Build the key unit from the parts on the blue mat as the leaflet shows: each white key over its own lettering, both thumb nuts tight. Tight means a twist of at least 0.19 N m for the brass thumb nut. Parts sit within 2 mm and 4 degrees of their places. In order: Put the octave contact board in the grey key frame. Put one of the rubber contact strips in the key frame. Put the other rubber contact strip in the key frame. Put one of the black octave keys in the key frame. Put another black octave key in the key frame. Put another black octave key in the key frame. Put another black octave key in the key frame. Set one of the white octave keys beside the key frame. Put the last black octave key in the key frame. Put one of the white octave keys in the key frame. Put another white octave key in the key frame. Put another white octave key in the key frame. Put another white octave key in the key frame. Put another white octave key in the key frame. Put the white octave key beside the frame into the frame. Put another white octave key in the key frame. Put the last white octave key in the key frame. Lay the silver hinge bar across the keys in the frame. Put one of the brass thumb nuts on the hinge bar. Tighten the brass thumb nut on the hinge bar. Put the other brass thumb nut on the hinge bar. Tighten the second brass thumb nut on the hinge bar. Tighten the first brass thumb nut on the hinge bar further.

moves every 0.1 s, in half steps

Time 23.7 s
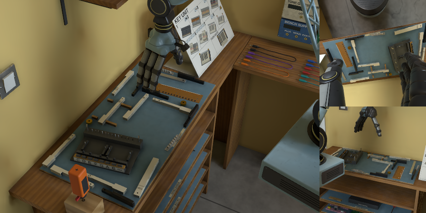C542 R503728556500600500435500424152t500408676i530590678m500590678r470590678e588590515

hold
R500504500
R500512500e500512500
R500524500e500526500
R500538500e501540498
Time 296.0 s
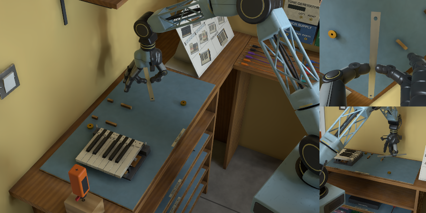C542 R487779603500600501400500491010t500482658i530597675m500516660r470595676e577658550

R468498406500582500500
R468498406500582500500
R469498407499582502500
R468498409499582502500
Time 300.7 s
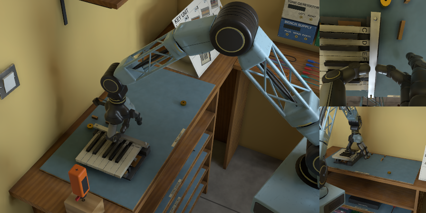C542 R463788535499600503544498590010t500482658i530595676m500516660r470595676e551650500

hold
hold
R500504500501500498500t500502499m500496498
Rt500500501m500499500
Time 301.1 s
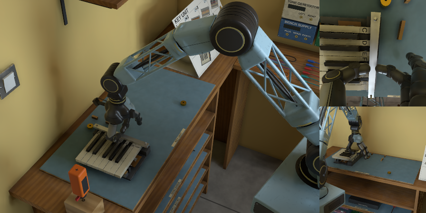C542 R463788535500600502544498590010t500482658i530595676m500516660r470595676e551650500

Rt500499500m500501500
hold
Rt500498500m500502499
Rt500497501m500502500
Rt500494501m500504500
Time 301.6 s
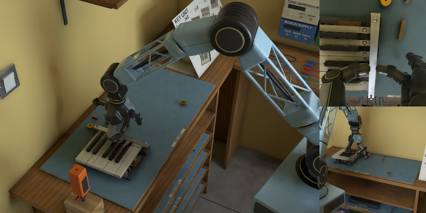C542 R463788535500600503544498590012t500482657i530595676m500518660r470595676e551650500

Rt500493501
Rt500493501
Rt500494502
R500502497t500494502
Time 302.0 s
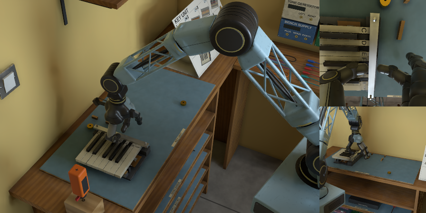C542 R463788535500600503544498590020t500477657i530595676m500521660r470595676e551650500

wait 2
Rt500496503
Rt500497503
hold
R498502499
R493492505t500498503
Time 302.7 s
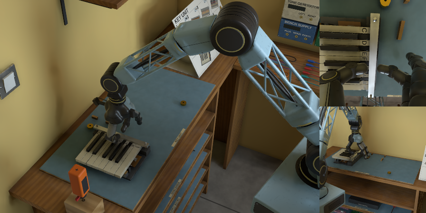C542 R463787535500600502544498590022t500476658i530595676m500521660r470595676e551650500

R482478511
R466460524t500500501i500504498r500504498
R455450530t500503499i500516491r500515492
R455456530500498500500t500503498i500520489r500520488
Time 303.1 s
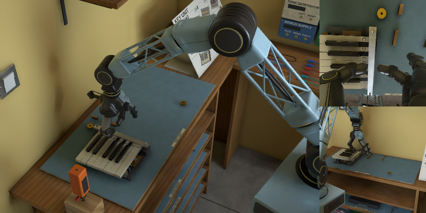C542 R458782538500600503544497590023t500474660i530597675m500521660r470597675e550652501

R465470522i500519488r500519488
R481486513i500515489r500515489
R493494505t500501499i500510492
Rr500506495
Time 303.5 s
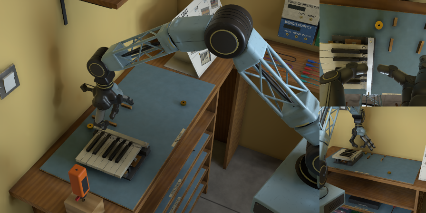C542 R452776542500600503543497590021t500477658i530621660m500521660r470621660e548654502

Ri500503497r500504497
hold
Rt500496505i500501499m500504504
Rt500479516m500522515
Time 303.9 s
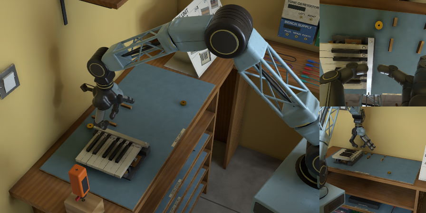C542 R452776542500600503543497590022t500476659i530621660m500521661r470625657e548654502

Rt500456521i500505496m500547520
Rt500444515m500555514
Rt500450504i500502498m500546503
Rt500471498m500527497
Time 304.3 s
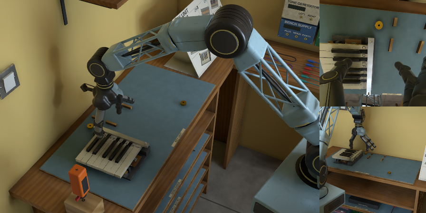C542 R452777542500600503543498590132t500423680i530625657m500578681r470625657e548654502

Rt500484496
hold
Rt500497498m500501499
R500492500t500502499m500496500
